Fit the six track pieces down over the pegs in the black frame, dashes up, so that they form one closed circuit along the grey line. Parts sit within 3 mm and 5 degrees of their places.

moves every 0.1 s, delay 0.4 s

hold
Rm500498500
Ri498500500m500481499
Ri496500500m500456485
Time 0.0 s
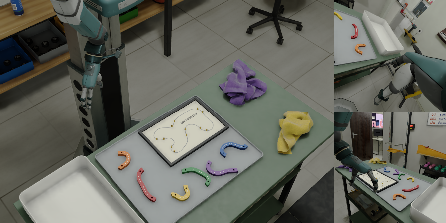C549 R431799529501600500466500406096t515488623i521606624m504606625e423669516

Ri495500500m501445462
Rm502458456
Ri498500500m502482468
hold
Rm501499493
Rt500501500i499499500
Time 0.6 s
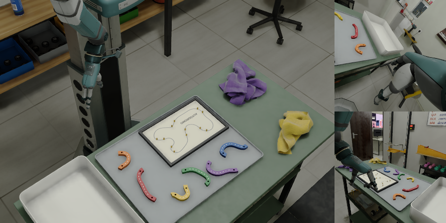C549 R431799528501600500466500406074t515488623i516605624m505548592e423669516

R502500500500499500500t500511501i499489501
R504501500500498500500t500514501
R512502499500495500500t500515501i500486501
R522504498500491500500t500513500i500487500
R534507498500486500500t500513500i500487500
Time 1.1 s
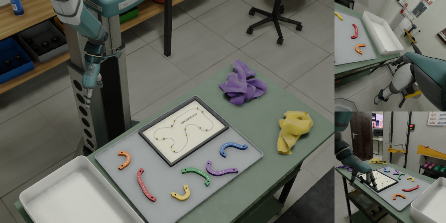C549 R431799528501600500466500406067t515491624i515601625m507543575e423669516

R543509498499482500500t500513500i500488500
R548509497499480500500t500512500i500488500
R550509497499479500500t500510500i500488500
R550509497500480500500t500509500i500493500
R550509498500480499500t500507500i500495500
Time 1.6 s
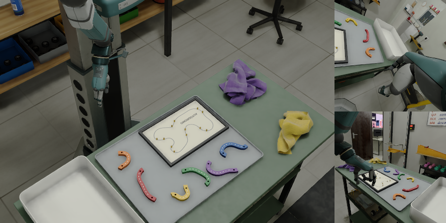C549 R444802527500600500486500401034t515513624i515581625m507543575e438673512

R550509497500481499500t500503500i500496500
R551509498500482499500t500499500i500498500
R551509497499483499500t500507498i501491498m500500498
R550509498499483499500t500501500i500498500m499500499
R550509498500484500500t500507498i501493498m500500498
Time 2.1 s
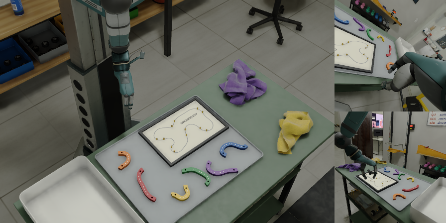C549 R472807524500600499525499403015t515525625i515568625m507543575e469676512

R550509498500486500500t500499501i500504501m500500501
R545508498500488499500
R538507499499490499500t500497501
R527505499499493499500
R515503500
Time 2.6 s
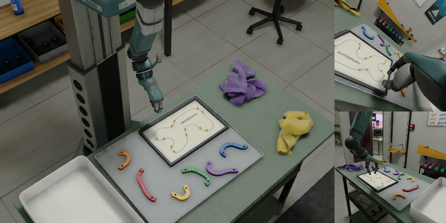C549 R495812522501600499550498413008t515530623i516562624m507543573e492676521

R507501500
hold
R501499501500500500500
hold
hold
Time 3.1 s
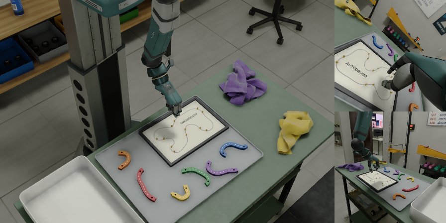C549 R508814521502600498559497419013t515527624i516567625m507543574e500677526

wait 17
R500499500e499498501
Re498498502
Re499499502
hold
hold
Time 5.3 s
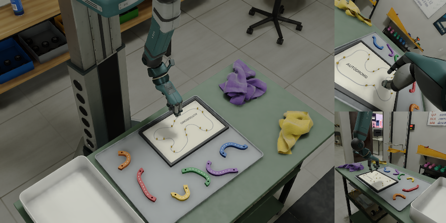C549 R508814522502600498559497419013t515527624i516567625m507543574e500676527

R500500496500502499500t500499500
R500501490500505498500
R501500474501511494500
R501500458502518490500
R501500440502524486500
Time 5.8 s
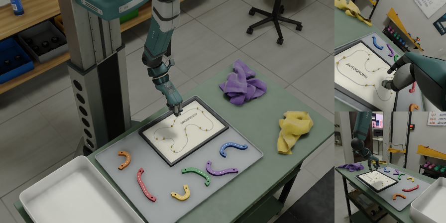C549 R508814522502600498558497419013t515527624i516567625m507543575e499676527

R501501429503528483500
R501501424502528481500
R500501422502527480500
R500501422501526480500
R500502423501524479500
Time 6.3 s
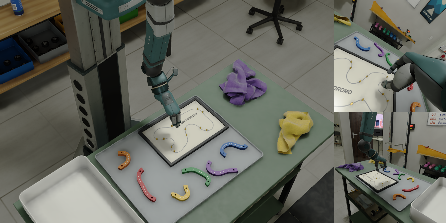C549 R509814497521598497525491404014t515526624i516567625m507543575e490678520

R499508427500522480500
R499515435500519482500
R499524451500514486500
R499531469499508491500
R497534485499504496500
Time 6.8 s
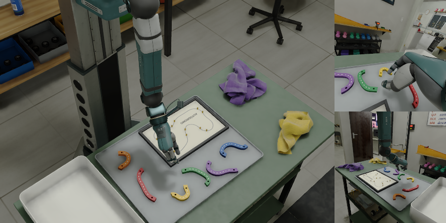C549 R510815460549586484481493402014t515526624i516567625m507543575e480689515

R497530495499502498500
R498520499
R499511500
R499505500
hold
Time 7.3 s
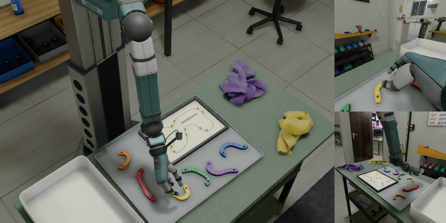C549 R511828441560576474463498407014t515526624i516567625m507543575e476712515

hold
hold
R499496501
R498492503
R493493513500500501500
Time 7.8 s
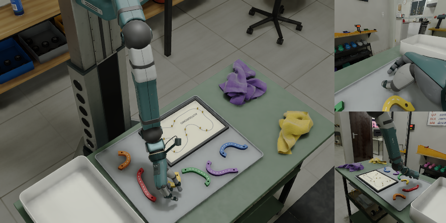C549 R510833441560575473462497407014t515526624i516567625m507543575e476715516

R487496524
R484499529501500501500
R485501527501500501500
R491505517
R497506507
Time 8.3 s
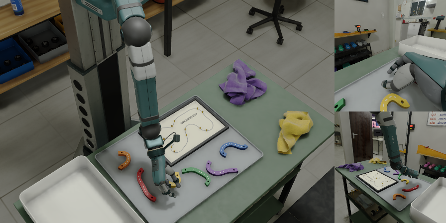C549 R506830448559576473462497407014t515526624i516567625m507543575e476710515

R500505501500500500500
R500503500
hold
hold
hold
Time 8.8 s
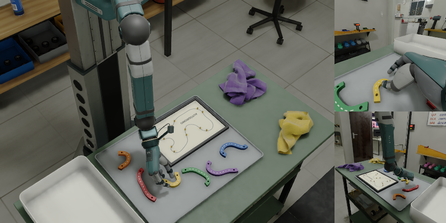C549 R503832454558577474462497408014t515526624i516567625m507543575e475709514

R500502501
R500504502
R499508503
R499511502
R500510500
R500507500
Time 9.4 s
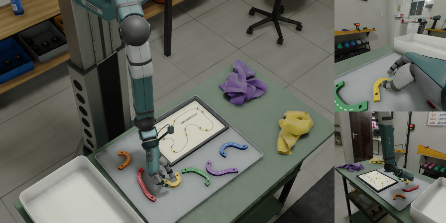C549 R503833454558577474462497408014t515526624i516567625m507543575e475710515

R500503500
hold
hold
Rt500502500i500498500
R500500500t500504499i500495499m500500497
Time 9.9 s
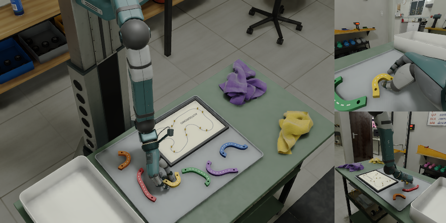C549 R503837455559577474462497408014t516526624i516567625m507543575e475714515

Rt500505499i500495499
Rt500505499i500496499m500500497
Rm500500497
R499499500t500501501i500498501m500500503
Rt499501501
Rt499502501i500497501
Rt499504500i500495500
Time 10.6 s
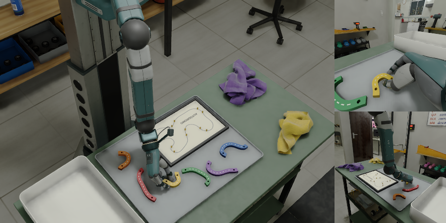C549 R503837455559577474462497408006t516531623i516562625m507543571e475714515

Rt500501500i500498500
Rt501504499i501495498m500500498
Rt501505498m500500497
Rt501507498i501493498m500500497
Rm500500497
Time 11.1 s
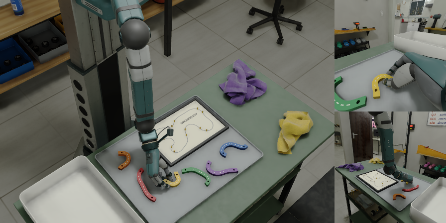C549 R503837455558577474462497408004t515533625i515560626m507543574e475714515

Rt500506499m500500497
Rm500500497
hold
R501500500501499501500m500500497
R501500500501497504500
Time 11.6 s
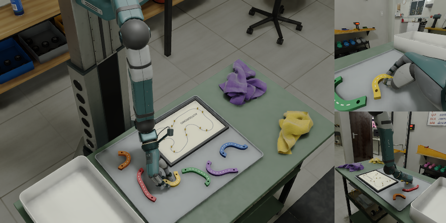C549 R503837455558577474462497408003t515533624i516559626m507544570e475714515

R503499499503493510500
R504498498505488516500
R507498498505481522500
R508498498504475527500
R509498499501469529500
R510499500498465529500
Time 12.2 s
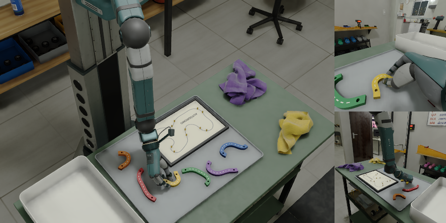C549 R503837455552583480469497405003t515533625i516559626m507544567e475710515

R510499501493462529500
R509500503490460528500
R508500504486461526500
R508501505483464523500
R507502506483470518500
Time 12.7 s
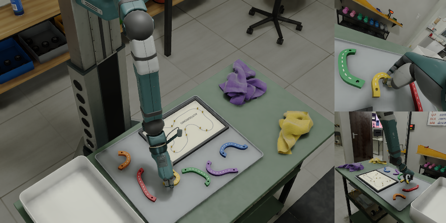C549 R506837455510599499522497403003t515533625i516559626m507544566e479704515

R504502505485478514500
R502501503490487508500
R501500501495494504500
R501500500498498501500
hold
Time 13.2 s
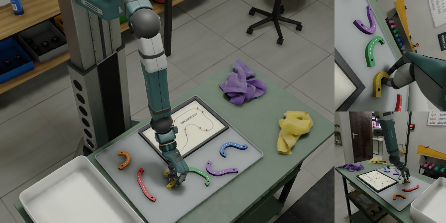C549 R509837456477592468577497436003t515533625i516559626m507544566e484706517

hold
R499500500500500500500
Rt501505499i501495499
Rt500502500i500498500
Rt500499500i500501500
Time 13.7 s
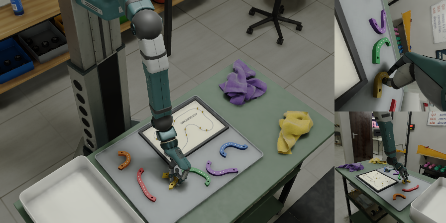C549 R509837456475588460582497443003t515533625i516559626m507544566e484706517

Rt500497500i500503500
Rt500495499i500505499
Rt500496500
Rt500499500i499503500m500500502
Rm500500505
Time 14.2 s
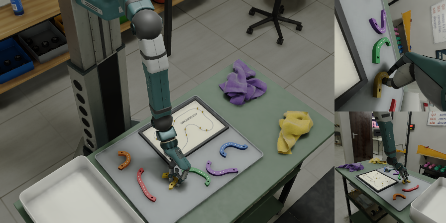C549 R509837456475588460582497443006t515531625i516560626m507544566e484706517

Rt500507500i500495500m499500508
Ri501493500
Rt500506500i501493500
Rt500502500i500497500
Rt500505498i500495498m500500499
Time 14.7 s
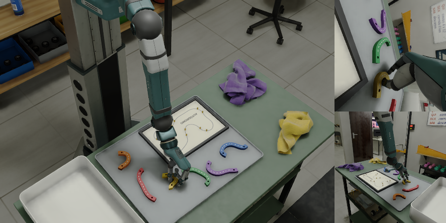C549 R509837456475588460582497443009t515530625i515564626m507543571e484706517

Rt501506498i501494498m500500497
Rt501509498i501493498
Rm500500497
Rt501508498i501493498m500500497
Rm500500497
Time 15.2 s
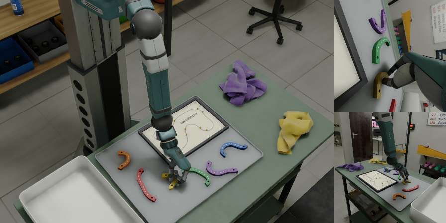C549 R509837456475588460582497443003t515533625i516559626m506544574e484706517

hold
Rm500500497
R500497500
R500492501
R500484503
R500478507500499500500
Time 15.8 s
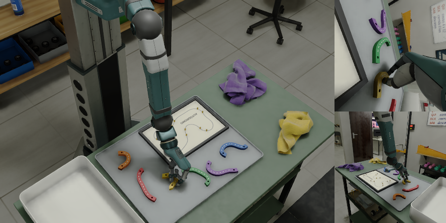C549 R509837456475588460582497443003t515534625i516559626m506544569e484706517

R499481521500498500500
R498489537500496501500
R497496555499494501500
R496499567499493500500
R496500569500493500500
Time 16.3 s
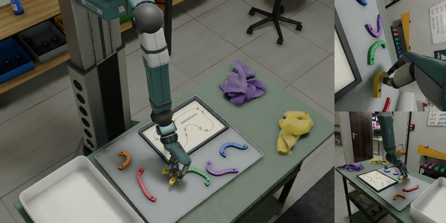C549 R509829460476588459583497444003t515534625i516559626m506544567e486697517

R496501562500493500500
R498504545500494500500
R499506528500496500500
R499506513
R500506505
